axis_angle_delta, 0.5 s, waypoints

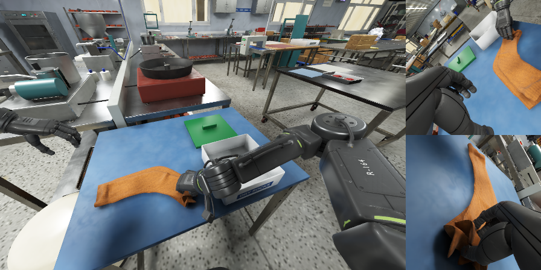R 366 -3 814, 17 -6 -98, 49 87 3, 14, tips 12 28 105, 17 60 105, 3 47 106, -10 42 103, -23 40 92. L 493 362 962, 3 -14 -99, -23 96 -14, 55, tips 13 -5 105, 18 -73 105, 3 -73 105, -11 -73 102, -23 -75 92. Base. Camera 136 -12 1259, 76 -12 -64, -16 -99 0

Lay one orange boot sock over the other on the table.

right position: 2.4 2.5 4.4; rotation: 0.15 0.81 0.57 10.2; gripper: 0.0; thumb: 0.0 1.0 -0.1; index: 0.0 -0.7 0.0; middle: 0.1 -1.0 0.0; ring: 0.0 -0.4 0.0; little: 0.0 0.0 0.0
left position: 0.1 0.0 0.0; gripper: 5.6; thumb: 0.0 0.0 0.0; index: 0.0 -0.1 0.0; middle: 0.0 0.0 0.0; ring: 0.0 0.0 0.0; little: 0.0 0.0 0.0
base: 0.0 0.0 0.0
